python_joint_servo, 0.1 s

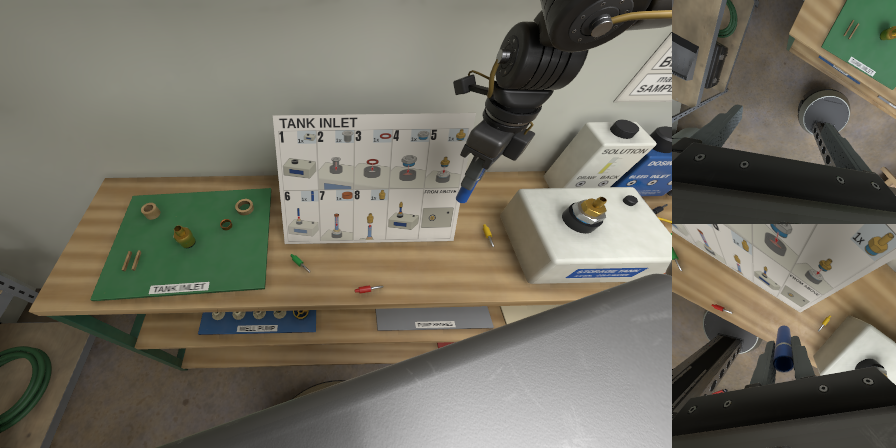R joints 130 55 -125 130 -75 16 132, 404 -366 252, 0 1 -100, 48 -88 0, 21. L joints -2 131 2 113 -72 37 120, 357 533 381, 0 0 -100, 0 -100 0, 110. Torso joints 737. Base. Camera 119 -22 642, 55 -17 -82, -30 -95 0
right.servo_j([2.269, 0.962, -2.176, 2.269, -1.315, 0.285, 2.296])
right.gripper.move(0.021)
left.servo_j([-0.031, 2.286, 0.041, 1.967, -1.250, 0.651, 2.102])
left.gripper.move(0.110)
torso.move(0.737)
base.move(0.000, 0.000, 0.000)

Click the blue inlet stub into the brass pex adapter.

right.servo_j([2.269, 0.961, -2.176, 2.270, -1.315, 0.285, 2.298])
right.gripper.move(0.011)
left.servo_j([-0.028, 2.285, 0.040, 1.968, -1.250, 0.650, 2.102])
base.move(0.000, 0.000, -0.108)
